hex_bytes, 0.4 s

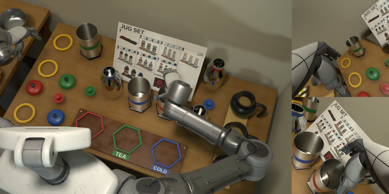R 92 1309 631, 0 100 -1, -9 1 100, 104, tips 8 -18 129, 25 122 130, 7 122 130, -11 122 126. L -487 1189 767, 0 100 0, -42 0 -91, 104, tips 9 10 133, 25 -112 135, 6 -113 135, -11 -113 131. Base. Camera 1528, 0 91 42, 100 0 0

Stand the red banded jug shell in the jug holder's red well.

8057FC88280080080000080880D8007FF80A80A8007FA800800800800800800800800800800000800800800800800800800800800800800800800800800
